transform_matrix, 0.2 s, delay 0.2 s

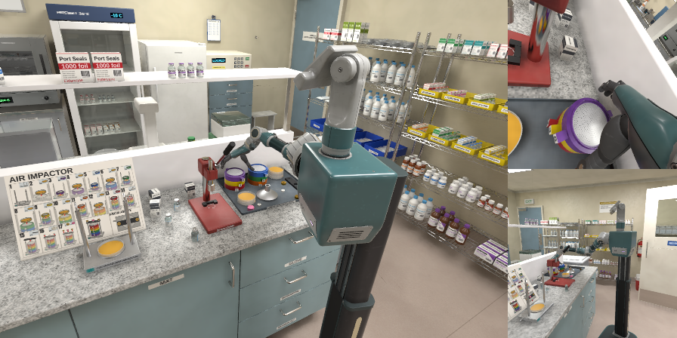R 203 -719 106, -2 1 -100, 95 -30 -2, 96, tips 15 -32 110, 21 126 111, 4 126 112, -13 127 108, -30 122 87. Base. Camera 370 620 789, -17 -88 -45, -99 16 5
matrix: 0.299 0.954 -0.019 0.203 0.954 -0.298 0.012 -0.719 0.005 -0.021 -1.000 0.106; gripper: 0.096; thumb: 0.015 -0.032 0.110; index: 0.021 0.126 0.111; middle: 0.004 0.126 0.112; ring: -0.013 0.127 0.108; little: -0.030 0.122 0.087
base: 0.000 0.000 0.000

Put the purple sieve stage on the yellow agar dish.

matrix: 0.298 0.954 -0.019 0.206 0.955 -0.298 0.012 -0.722 0.006 -0.021 -1.000 0.088; little: -0.029 0.122 0.087
